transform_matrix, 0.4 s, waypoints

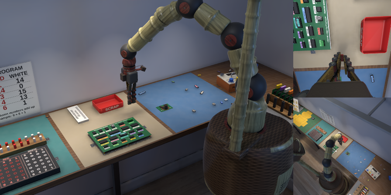R 635 133 92, 0 0 -100, 96 -27 0, 9. Base. Camera -520 1213 990, 60 -63 -49, -73 -69 -1
matrix: 0.266 0.964 0.002 0.635 0.964 -0.266 -0.005 0.133 -0.004 0.003 -1.000 0.092; gripper: 0.009
base: 0.000 0.000 0.000

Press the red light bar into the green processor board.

matrix: 0.266 0.964 0.002 0.593 0.964 -0.266 0.002 0.233 0.003 0.001 -1.000 0.085; gripper: 0.000
